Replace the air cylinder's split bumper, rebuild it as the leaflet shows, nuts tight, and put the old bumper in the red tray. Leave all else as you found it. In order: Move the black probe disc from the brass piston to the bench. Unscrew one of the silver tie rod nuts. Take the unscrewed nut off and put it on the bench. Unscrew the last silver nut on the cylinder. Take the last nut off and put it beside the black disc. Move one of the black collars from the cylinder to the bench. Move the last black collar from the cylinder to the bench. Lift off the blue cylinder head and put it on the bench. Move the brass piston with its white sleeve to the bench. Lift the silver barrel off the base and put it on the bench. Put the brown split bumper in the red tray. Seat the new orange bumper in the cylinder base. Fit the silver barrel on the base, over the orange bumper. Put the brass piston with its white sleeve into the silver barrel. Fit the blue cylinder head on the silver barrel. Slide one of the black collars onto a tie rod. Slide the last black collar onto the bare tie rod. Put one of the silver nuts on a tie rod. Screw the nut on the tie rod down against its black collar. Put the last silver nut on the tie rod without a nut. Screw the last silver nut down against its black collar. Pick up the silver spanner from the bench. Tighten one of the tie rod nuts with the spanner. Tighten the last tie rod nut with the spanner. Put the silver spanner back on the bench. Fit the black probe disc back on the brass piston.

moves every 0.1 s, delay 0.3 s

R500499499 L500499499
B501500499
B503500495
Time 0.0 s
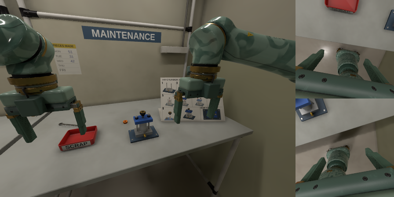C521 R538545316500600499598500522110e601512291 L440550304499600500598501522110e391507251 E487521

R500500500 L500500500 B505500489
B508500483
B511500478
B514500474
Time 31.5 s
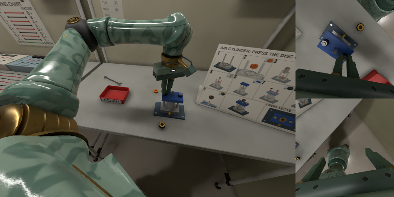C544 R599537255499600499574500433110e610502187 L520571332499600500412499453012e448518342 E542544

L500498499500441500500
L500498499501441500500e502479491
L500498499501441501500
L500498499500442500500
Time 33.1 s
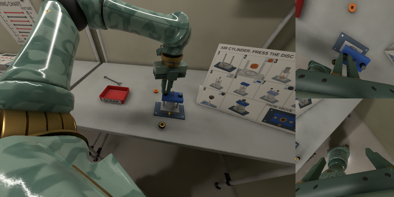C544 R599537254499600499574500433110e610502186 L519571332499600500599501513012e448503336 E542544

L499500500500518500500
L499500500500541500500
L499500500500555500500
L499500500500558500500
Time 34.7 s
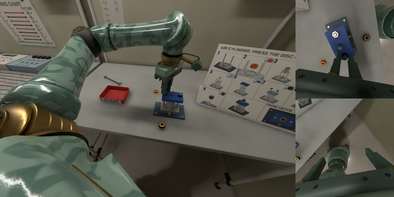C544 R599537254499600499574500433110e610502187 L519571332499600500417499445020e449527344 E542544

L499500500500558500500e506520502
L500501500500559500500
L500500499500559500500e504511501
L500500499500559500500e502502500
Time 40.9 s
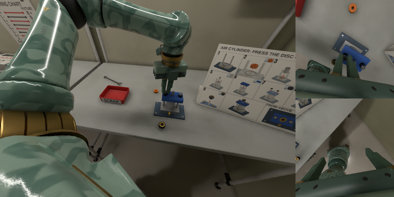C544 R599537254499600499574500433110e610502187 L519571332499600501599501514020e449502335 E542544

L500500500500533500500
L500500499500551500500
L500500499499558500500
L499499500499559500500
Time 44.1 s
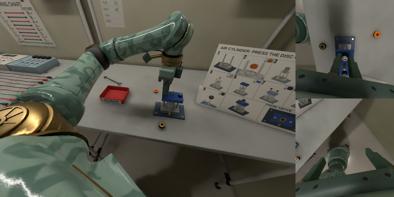C544 R599537255499600499574500433110e610502187 L520571332499600500539500592020e452538345 E542544

hold
hold
L500500500500491500500
L500500500501470500500
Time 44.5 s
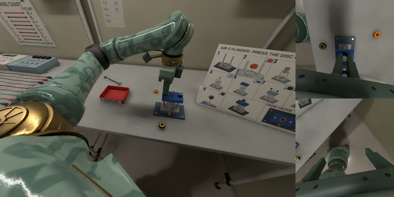C544 R599537255499600499574500433110e610502187 L520571332498600500539501592012e452538345 E542544

L500499500501451500500
L500499500501443500500
L500499500501443500500
L500499500501444500500
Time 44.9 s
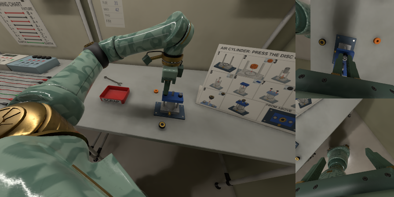C544 R599537255499600499574500433110e610502187 L520571332499600500500500600012e452534345 E542544

L500499500501444500500
L500499500501443500500
L500499500501442500500
L500499500501443500500
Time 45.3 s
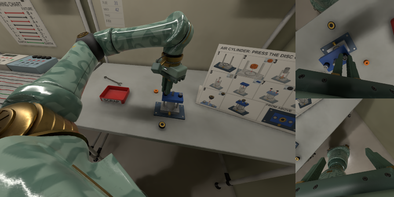C544 R599537255499600499574500433110e610502187 L520571332499600500433499574012e450529344 E542544

L500499500501444500500
L500499500501443500500
L500499500500443500500
L500499500500443500500
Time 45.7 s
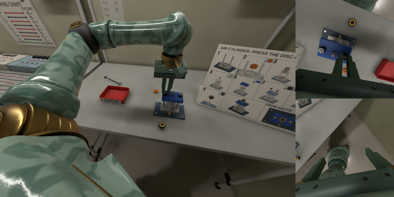C544 R599537255499600499574500433110e610502187 L520571332499600500401499489012e448520343 E542544

L500499500500443500500
L500499500501443500500
L500499499501443500500e500478491
L500499499500443500500
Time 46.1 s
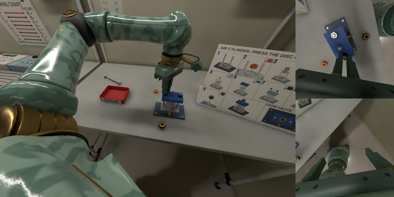C544 R599537255499600499574500433110e610502187 L520571332499600500443500418012e448514340 E542544

L500499499500444500500
L500499499500443500500e502488494
L500499499500443500500e501496498
L500499499500443500500e501498499
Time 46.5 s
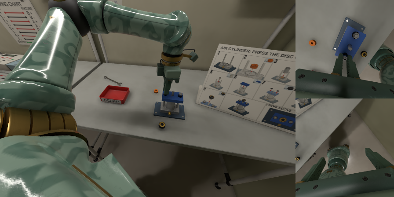C544 R599537255499600499574500433110e610502187 L519571332499600501523501403012e448505337 E542544

L500499499500443500500e501498499
L500499499500443500500e500500500
L500499499500443500500e499502501
L501499499500443500500
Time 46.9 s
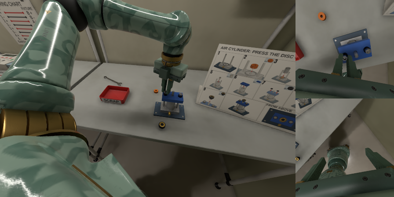C544 R599537255499600499574500433110e610502187 L519571332499600500588501453012e449503336 E542544

L501498499501452499500
L500497499501473499500
hold
L501498499
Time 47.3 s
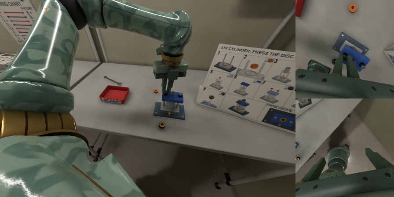C544 R599537254499600499574500433110e610502187 L519570332499600500595501530012e449501334 E542544

hold
L500499499
hold
L500497499500502500500
L499491499500505500500
L496486500500513500500e493509505
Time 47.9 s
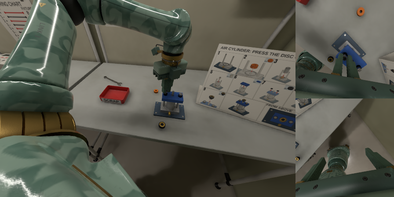C544 R599537254499600499574500433110e610502187 L519570332499600501593501537012e449500334 E542544

L491487501500529500500e488517509
L486492503499542500500e486520509
L485497503500547501500
L486500502500547501500
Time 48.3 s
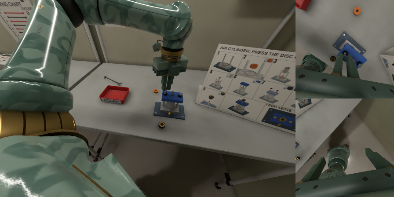C544 R599537255499600499574500433110e610502187 L518565332499600501599500515012e446503336 E542544

L487502502500548501500
L486505502500547500500
L486510502500546500500
L486516502500547501500
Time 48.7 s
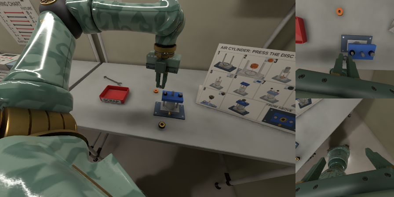C544 R599537254499600499574500433110e610502187 L512565333499600501585501447012e440511338 E542544

L487525502500547501500
L487533502500546500500
L486537502500546500500
L486538502500547500500
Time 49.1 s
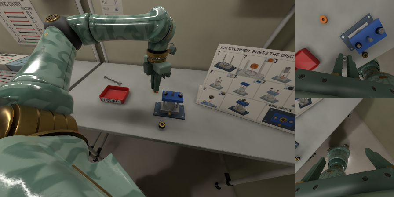C544 R599537254499600499574500433110e610502187 L506572334499600500532501405012e435521341 E542544

L486537502500547500500
L487534502500543500500
L490525502500532500500
L494516501500520500500
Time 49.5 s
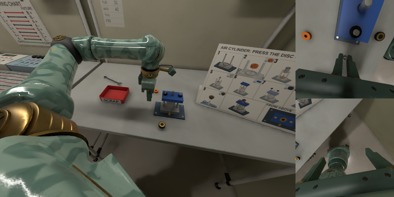C544 R599537254499600499574500433110e610502187 L501588335499600500464500407012e429534341 E542544

L497507500500509500500
hold
hold
L500504499
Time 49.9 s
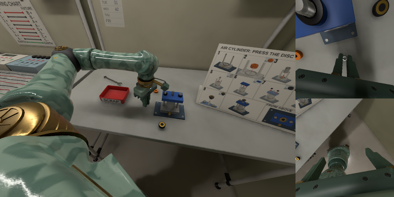C544 R599537254499600499574500433110e610502187 L498596336499600500436499424012e426539341 E542544

L500508499
L500510500
L500509500
L500505499501501500500
hold
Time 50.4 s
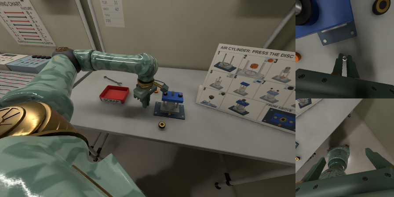C544 R599537254499600499574500433110e610502187 L498598336499600500436499423012e426540341 E542544

L500501499500500500500
hold
L500500500500500500500
hold
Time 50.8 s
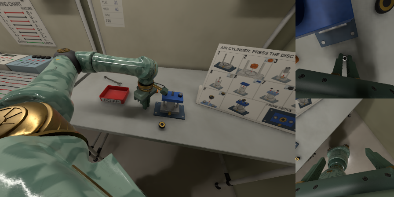C544 R599537254499600499574500433110e610502187 L498600336499600501435500424012e426541341 E542544

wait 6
L500500500500500500512
hold
hold
hold
L499499499
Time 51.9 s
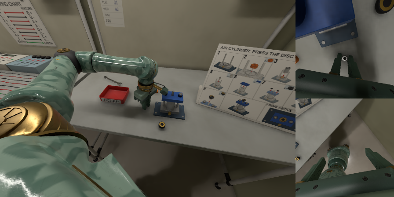C544 R599537254499600499574500433110e610501187 L498600336499600501435500424024e426541341 E542544

L499494499
L500487499
L501473499500501500500
L502458499500504500500
L509449498499515500500
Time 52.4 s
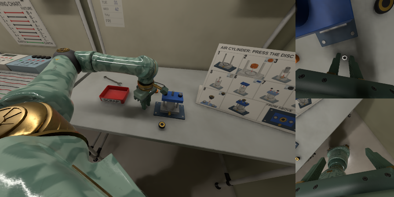C544 R599537254499600499574500433110e610501187 L498597335499600501435500424024e426540341 E542544

L518447496499530500500
L525453495500541500500
L529461495500547500500
L530470494499550501500
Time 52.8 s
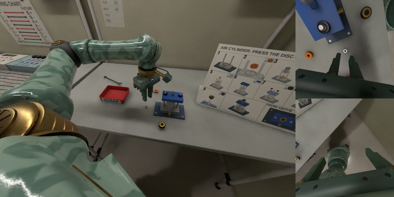C544 R599537254499600499574500433110e610502187 L502578335499600500420500440024e430532342 E542544

L531476494500551501500
L531483494500551500500
L530489494499550499500
L530494494499550499500e533503500
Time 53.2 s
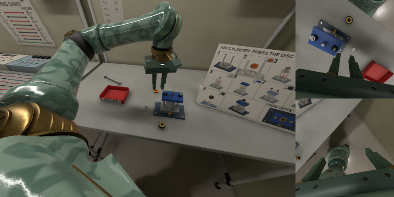C544 R599537254499600499574500433110e610501187 L514564333498600500400498508024e446527344 E542544

L530499494500549499500e531500498
L528507495500546499500e528507498
L524518496500541500500e524516499
L517524497500529500500e517520500
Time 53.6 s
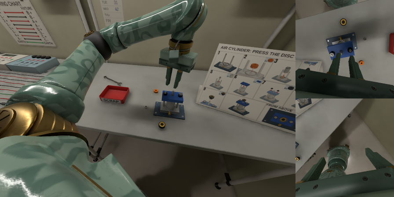C544 R599537254499600499574500433110e610501186 L527561330499600500432499573024e460527344 E542544

L508523498500514499500
L502515499501504499500
hold
hold
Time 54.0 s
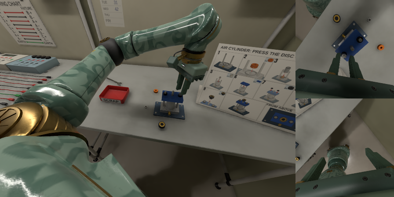C544 R599537254499600499574500433110e609501186 L535570329498600500470500595024e467534343 E542544

hold
L499500500500500500476
hold
hold
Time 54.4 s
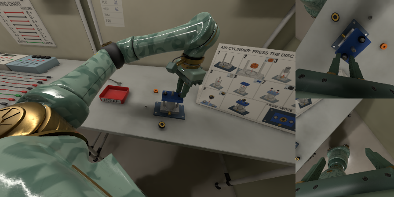C544 R599537254499600499574500433110e610501187 L535571329499600501470499595024e467536344 E542544

hold
hold
L499499500500486500500
L500499500500464500500
L500499500500449500500
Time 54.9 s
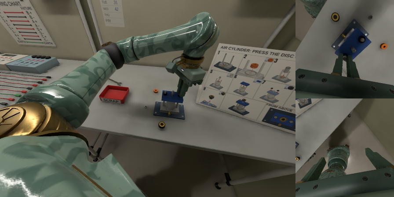C544 R599537254499600499574500433110e610501187 L535571329499600501470499595012e467536344 E542544

L499499500501445500500
L499499500501444500500
L500499500500444501500
L500499500500445501500
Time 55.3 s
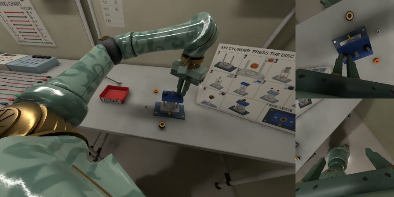C544 R599537254499600499574500433110e610501187 L535571329499600500418499558012e466529343 E542544

L500499500501445501500
L500499499501444501500
L500499499501445501500
L500499499500445500500
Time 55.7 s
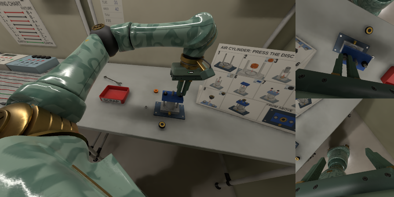C544 R599537254499600499574500433110e610501187 L535571329499600500402499480012e464521342 E542544

L500499499500445500500
L500499499500445500500
L500499499500444500500
L501499499500445500500
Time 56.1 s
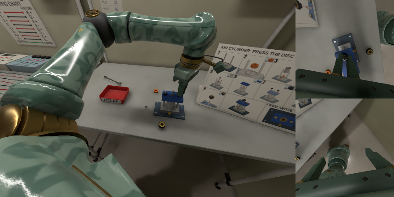C544 R599537254499600499574500433110e610501187 L535571329499600500448500415012e464513339 E542544

L501499499500445500500
L501499499500445500500
L501498499500445500500
L501498499500444500500e503490494
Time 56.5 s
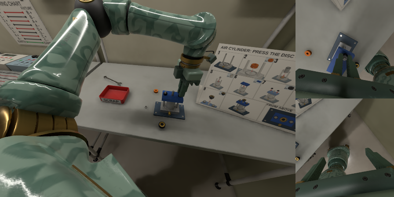C544 R599537254499600499574500433110e610501187 L535571329499600500527500404012e464506336 E542544

L501498499500444500500e501498499
L501498499500445500500e501500500
L501498499500445500500e501500500
L501498499500459500500
